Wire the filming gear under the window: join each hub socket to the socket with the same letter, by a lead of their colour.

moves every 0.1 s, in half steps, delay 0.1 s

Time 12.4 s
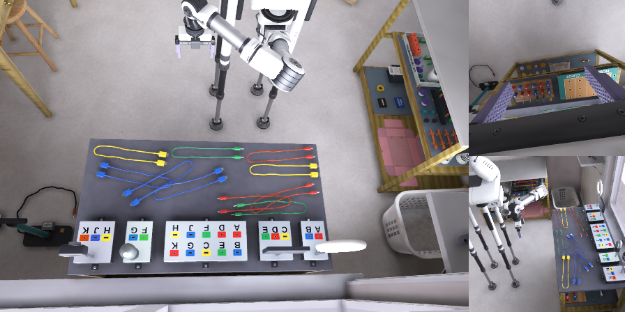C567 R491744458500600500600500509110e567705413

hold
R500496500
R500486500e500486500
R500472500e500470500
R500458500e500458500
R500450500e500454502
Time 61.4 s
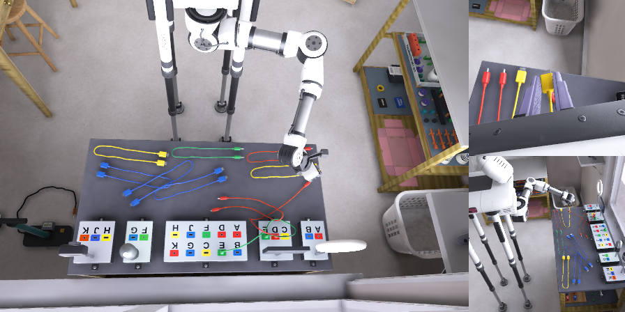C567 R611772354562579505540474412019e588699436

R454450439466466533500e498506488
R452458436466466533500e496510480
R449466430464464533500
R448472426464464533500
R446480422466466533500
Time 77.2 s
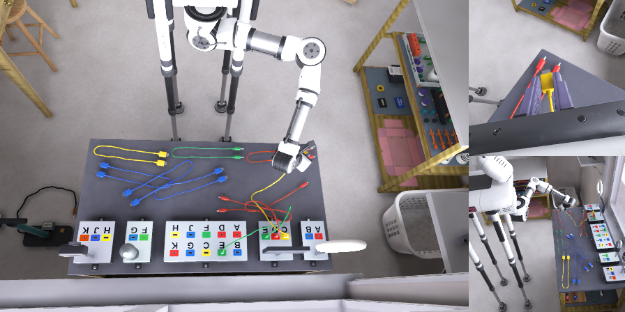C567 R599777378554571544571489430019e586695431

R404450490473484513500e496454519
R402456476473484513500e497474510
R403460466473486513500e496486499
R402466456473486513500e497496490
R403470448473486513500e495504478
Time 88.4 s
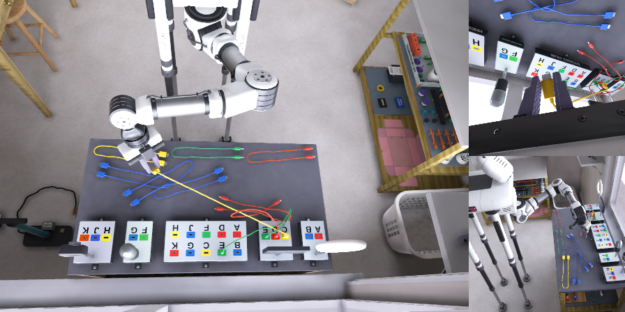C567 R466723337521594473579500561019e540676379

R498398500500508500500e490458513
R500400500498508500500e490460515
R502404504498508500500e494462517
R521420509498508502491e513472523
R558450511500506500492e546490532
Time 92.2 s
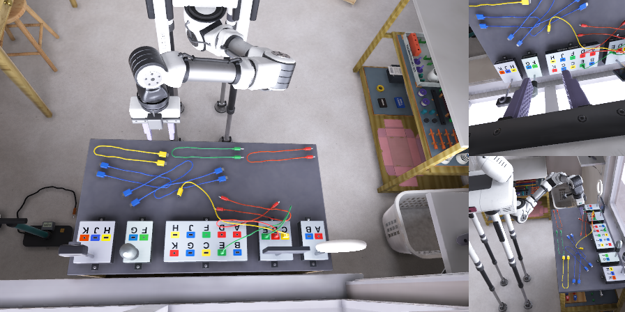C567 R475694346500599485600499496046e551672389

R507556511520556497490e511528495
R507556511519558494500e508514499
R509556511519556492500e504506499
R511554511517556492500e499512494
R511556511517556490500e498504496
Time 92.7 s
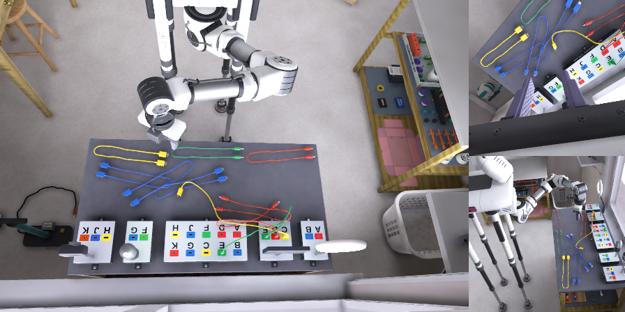C567 R477709349503600503584499446036e552677388

R511556509515556488500e493504493
R511554509512556486500e490510487
R513554506512556484500e487496492
R513554506510556483500e485494492
R513552504508558483500e486508488
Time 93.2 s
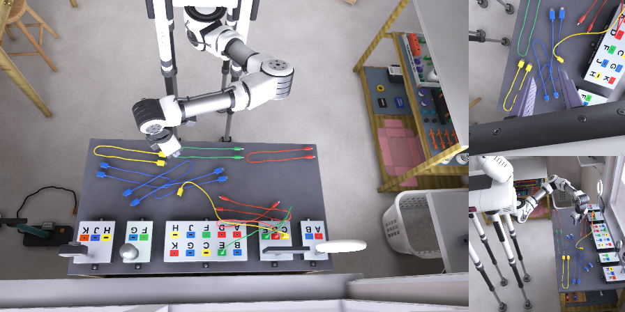C567 R481724351520598509546499411036e550677385

R513552504508558483500e488510487
R512554502506556481500e485488494
R512554500501556480500e485484496
R510552501499556480500e489498493
R510552501500556482500e493510493
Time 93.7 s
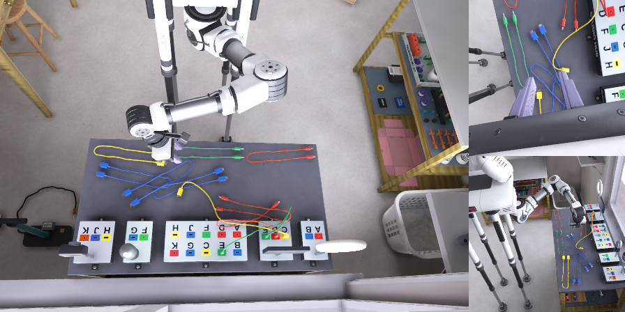C567 R484738351539592497494499400036e546677383

R510554499498556482500e497510494
R508552497494556483500e497508494
R506552497492556483500e499508496
R505552495490556483500e502506498
R505552495488556485500e508522499
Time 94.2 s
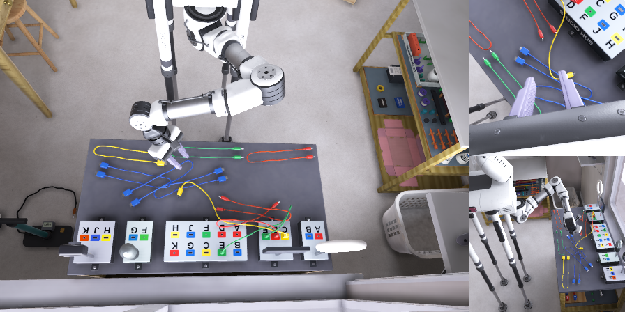C567 R486753350546583469445500417036e545679382

R503552496488556485500e514524500
R499554496486556488500e512516502
R499552496485556490500e513506506
R499550496483556490500
R498552496481556492500
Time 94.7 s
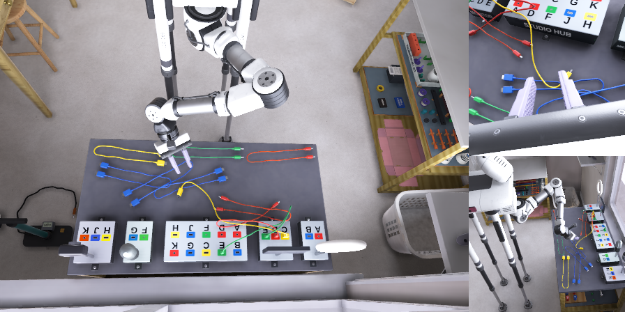C567 R487767349531572438411500455036e549683382

R494552497481558494500
R492552499481558496500e549542524
R492550499482556498500e556550531
R492548499480554501500e550538532
R492546499482548502500e547538534
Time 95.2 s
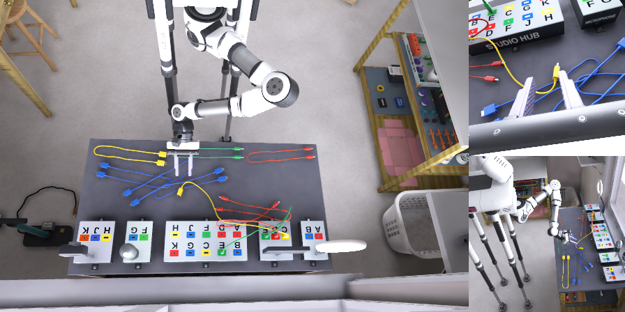C567 R485781348495559419400500506036e559692388

R492542501486538502500e551552540
R494530501492524501500e541550535
R498518500496512501500e525532523
R498508500
hold
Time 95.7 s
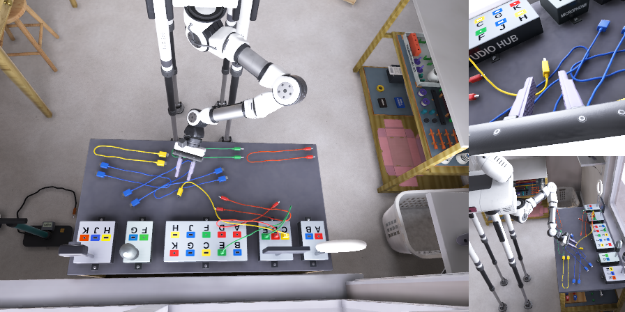C567 R484788349478553418403500526036e568702395

hold
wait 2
R497502488
R495504476
R489508461500498502500
R486512453
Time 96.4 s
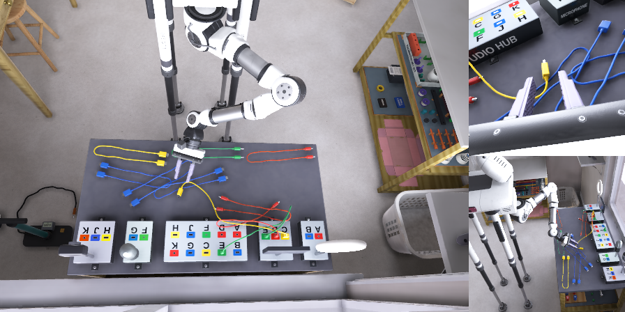C567 R483789345479553418403500525036e566702393

R487518459
R488518471
R486516488
R484510500
R481504508
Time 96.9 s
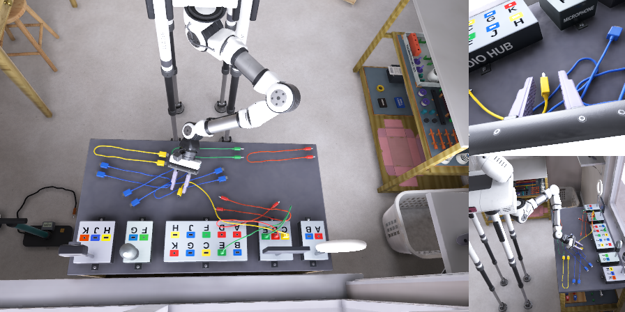C567 R479793337479553418403499525036e562706389

R483498512
R497490521
R511484527
R517484524
R514488518
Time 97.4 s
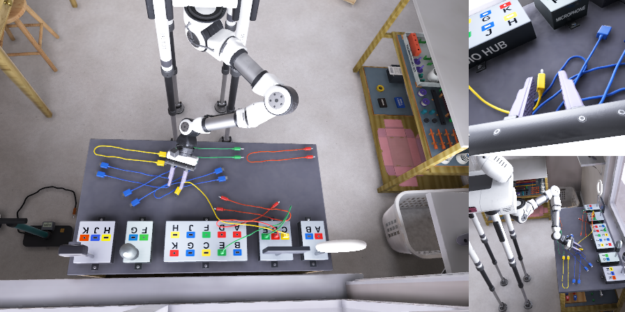C567 R479791342479553418403499525036e564705390

hold
R502498502
hold
hold
R502502488498506500500
R505504477498512498500
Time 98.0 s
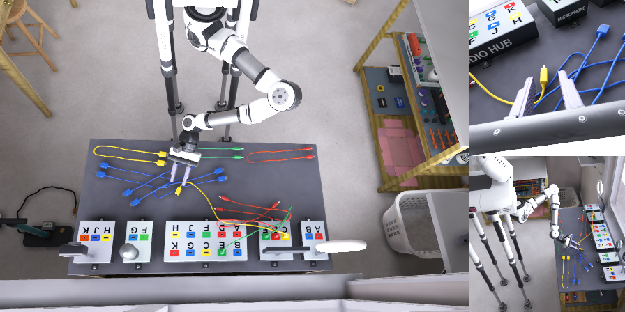C567 R480790344478553418403499525036e565704391

R510508468500514498500
R510514468500516498500e516498518
R513516476500512500500e523514525
R517514488e523518525
R519508494e514510518
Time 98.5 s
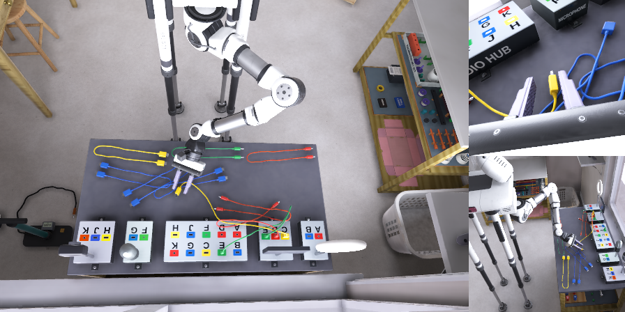C567 R483793337469553421407500536036e569704396

R522500497e517498520
R516490512e512488517
R507484527e510486515
R500482530e507486511
R499486524e507494511
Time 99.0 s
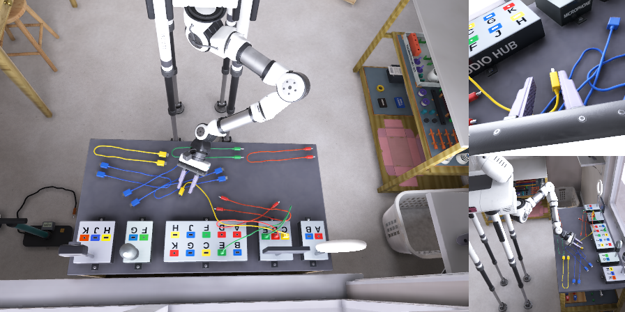C567 R486791340469553421407500536036e572702400

R500494512e505496505
hold
hold
R498502496500500500480
R495504493500498500500
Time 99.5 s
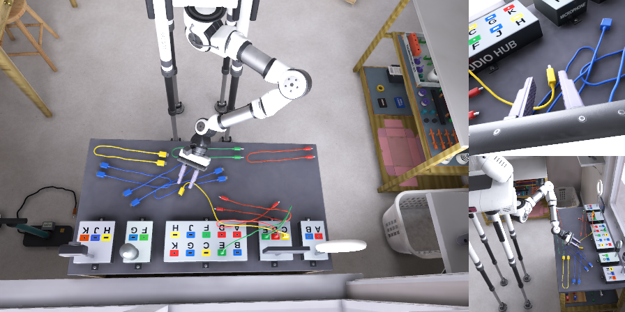C567 R486790342469553421407500536036e572702401

R490508487
R488512483500498500500
R488518483500498500500
R492522487
R497522490
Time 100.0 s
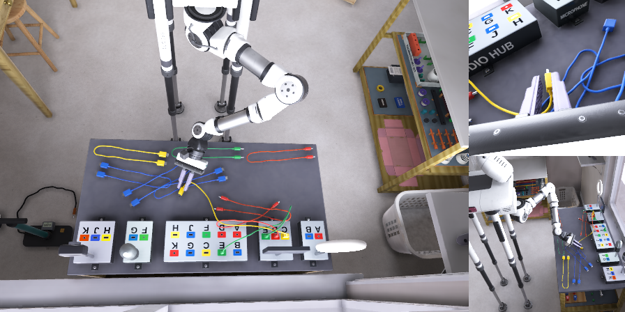C567 R484793338471553420406500535016e570706397

R497516494
R498508498
hold
hold
R500500500500500500484
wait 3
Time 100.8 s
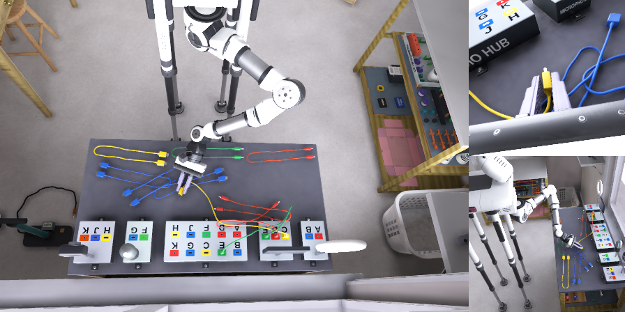C567 R483796337471553420406500535016e569708396

hold
hold
hold
R500496500
R500488500500500498500
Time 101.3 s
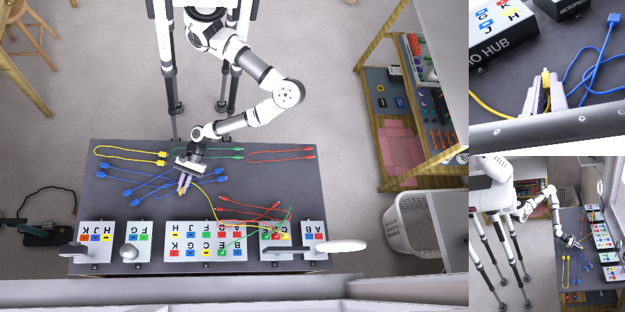C567 R483796337471553420406500535011e569708396

R498482498499504492500
R492478497496510484500
R485480494493516473500e470462472
R481484490489522463500e468468470
R476490489489524457500e472478471
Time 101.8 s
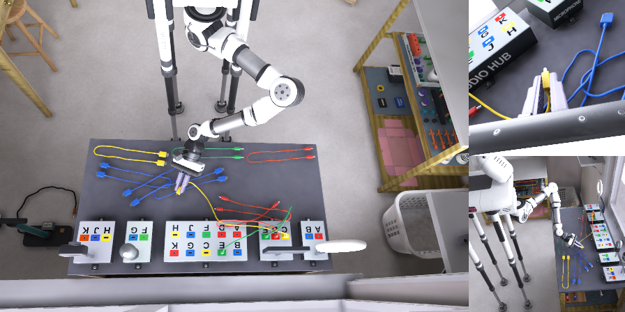C567 R480791336472554421413520544011e564699391

R474492489488526455500e468488472
R474492489488528453500e468490474
R476492489488530453500e471488477
R476494489488530453500e467488476
R476494489486528453500e464490474
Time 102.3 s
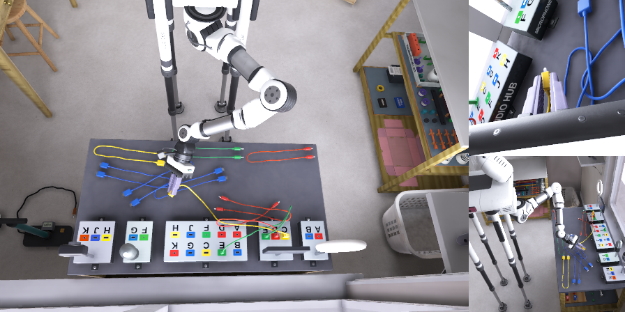C567 R474789333475557421444558559011e555696384

R474492489486528453500e465494476
R475492491488528453500e465494478
R476492489488528451500e469492480
R476492489488528451500e455480475
R474492489488528453500e438464472
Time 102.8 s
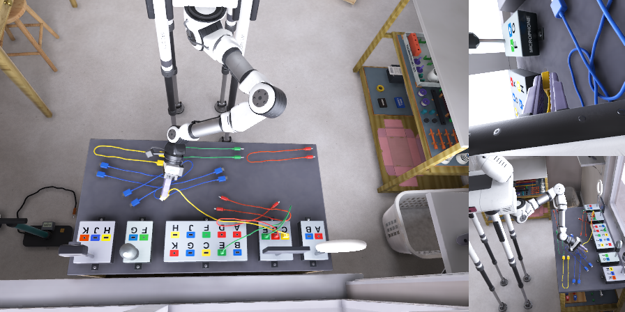C567 R467787330480557420491580559011e545693378

R474492489488528453500e440468475
R477492491489526457500e460484483
R481494492489522463500e464484486
R487496494493516475500
R491496495496510484500
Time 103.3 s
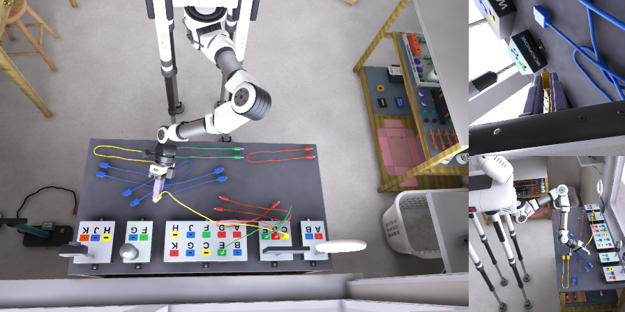C567 R461785328483556419532581549011e533687373

R496498499499504492500
R500500500
hold
hold
hold
R506506499507504507500
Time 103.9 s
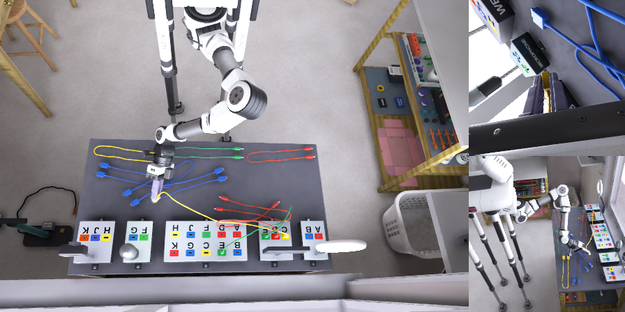C567 R461785328483556419536580548011e532686373

R512514497516506516500
R521524491527508525500
R527528489534508532500
R529528490535510534500
R523526493528508529500
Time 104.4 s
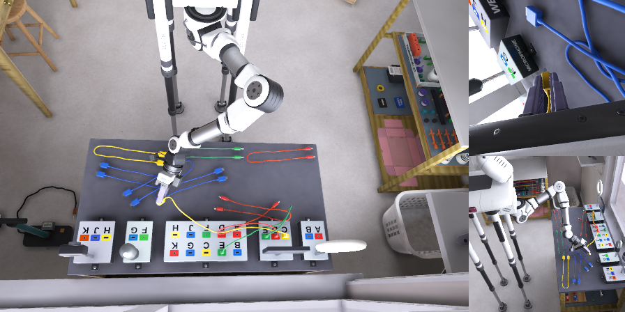C567 R466791326464568436522573565011e547686381

R514522496516504516500
R504516498507502507514
R500508500
hold
hold
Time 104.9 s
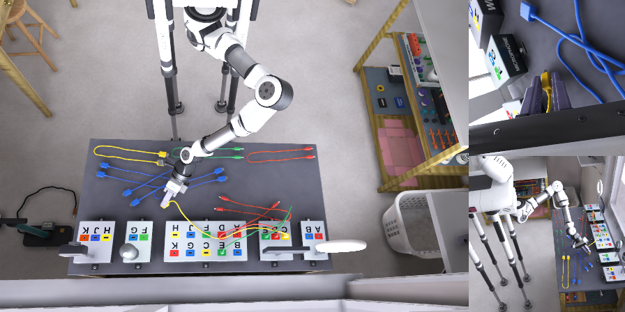C567 R468794325457569442517569570025e552690383

hold
hold
hold
R502494504
R507488509
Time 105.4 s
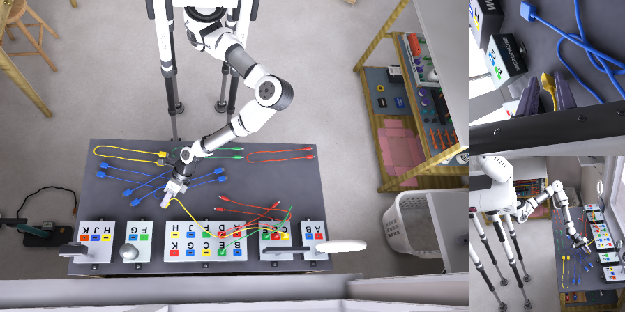C567 R468794325457569442518569570025e552689383

R512476515
R515468520
R515458520
R515456520
R510462515
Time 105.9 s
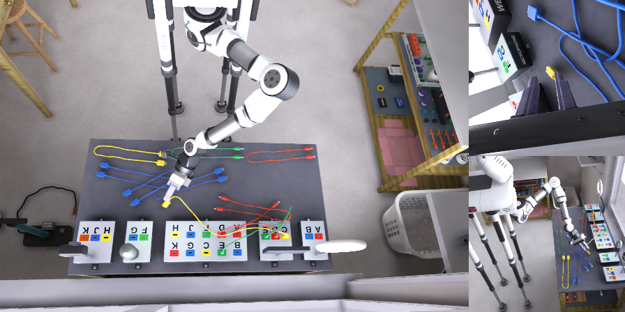C567 R472785330457569442518570570025e555680389

R507472509
R502486504
hold
R500500500
hold
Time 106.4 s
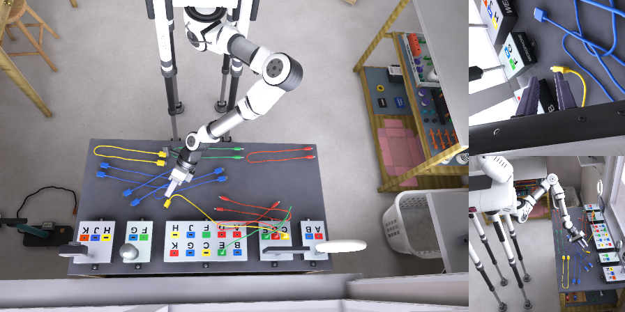C567 R473781332457569442518569570025e556676391

hold
hold
hold
R500498500501496504500
R500494500503490510500e521518509
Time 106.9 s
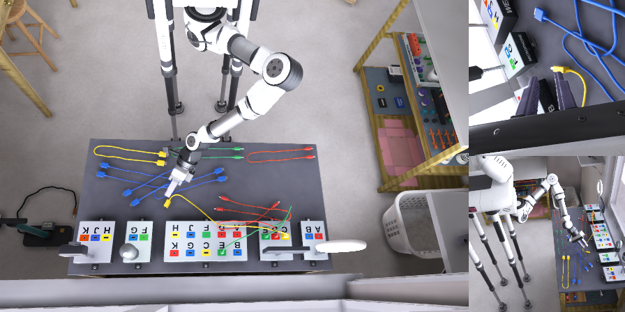C567 R473781331457569442516570570025e556676391

R500488502506482519500
R499484504510474529500
R501486508513466537500
R501488510513462541500
R502496512513462541500
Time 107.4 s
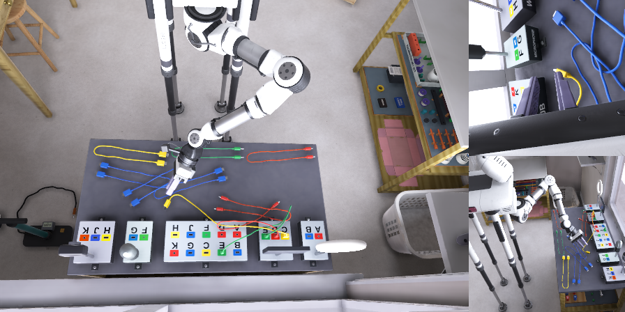C567 R473778333455563436479562576025e568689398

R502504512511462541500
R502510512511462541500
R503514508513462541511
R503518506513462541500
R502520504513460541500
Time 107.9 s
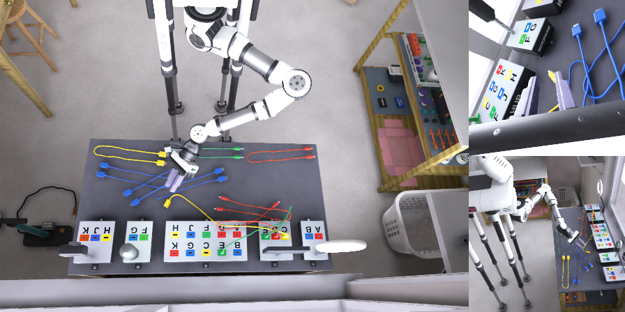C567 R474780336457554428434536566032e578717409

R502520502513462541500e503622554
R502520500513464539500e493616555
R502522500510468533500e486598546
R500524500507476527500
R500520500504486516500
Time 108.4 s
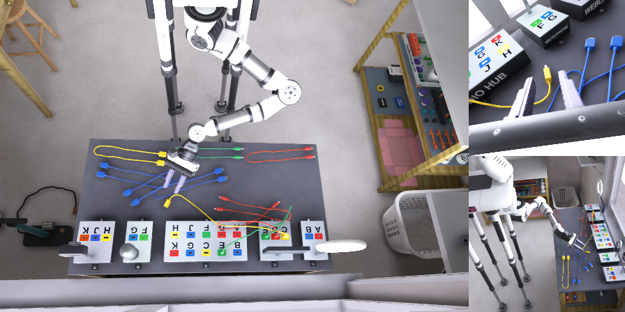C567 R474786336464549421410503543036e576744422

R500512500503492508500
R500508500
hold
hold
hold
R497504492500500500488
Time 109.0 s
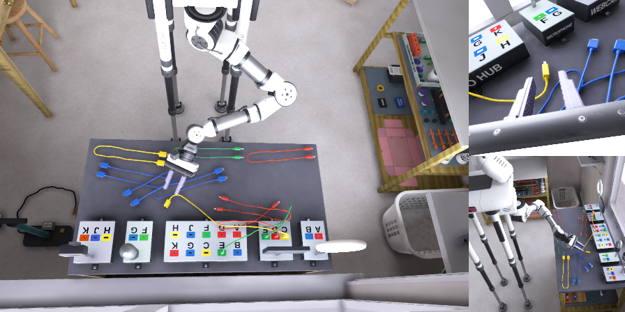C567 R474788336465549420408500540036e575748424

R496508480
R492516467498502498500
R487520459
R487524463
R491526475
